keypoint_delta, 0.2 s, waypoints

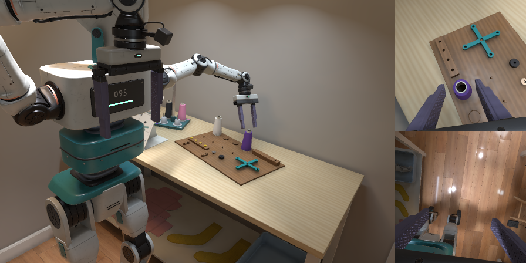R -130 244 601, 0 100 0, -64 0 -77, 128. L 311 555 1430, 17 88 -44, -93 0 -36, 62. Base. Camera 701, 2 39 92, 100 -6 0

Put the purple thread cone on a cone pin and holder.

R500500500 L500506500 B500500500
